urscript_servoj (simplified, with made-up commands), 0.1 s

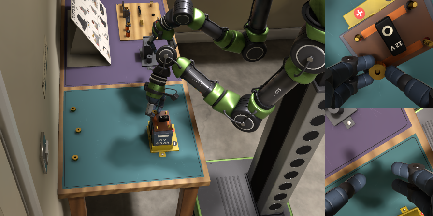R joints 2 -9 135 -16 -89 -161, 423 -262 172, 0 0 -100, -90 44 0, 30, tips 0 -24 146, 12 23 147, -12 23 146. L joints -36 13 102 -43 -109 -106, 485 15 127, -1 0 -100, 57 82 0, 11, tips 0 15 143, 12 -13 145, -12 -13 145. Torso joints 709. Base. Camera 677 1079 1365, -14 -65 -75, -99 14 6
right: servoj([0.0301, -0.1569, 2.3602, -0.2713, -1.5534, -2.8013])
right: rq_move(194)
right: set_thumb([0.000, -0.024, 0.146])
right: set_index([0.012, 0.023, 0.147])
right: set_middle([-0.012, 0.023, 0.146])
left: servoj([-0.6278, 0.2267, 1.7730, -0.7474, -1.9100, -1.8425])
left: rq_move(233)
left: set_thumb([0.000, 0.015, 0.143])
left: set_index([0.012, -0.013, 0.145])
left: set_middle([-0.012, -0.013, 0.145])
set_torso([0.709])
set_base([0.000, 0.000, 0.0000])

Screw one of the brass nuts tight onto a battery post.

right: servoj([0.0302, -0.1583, 2.3618, -0.2712, -1.5533, -2.8012])
right: set_thumb([0.000, -0.025, 0.146])
right: set_middle([-0.012, 0.023, 0.147])
left: servoj([-0.6079, 0.1407, 1.8909, -0.5899, -1.6286, -2.2418])
left: rq_move(255)
left: set_thumb([0.000, -0.003, 0.135])
left: set_index([0.012, 0.003, 0.139])
left: set_middle([-0.012, 0.002, 0.139])
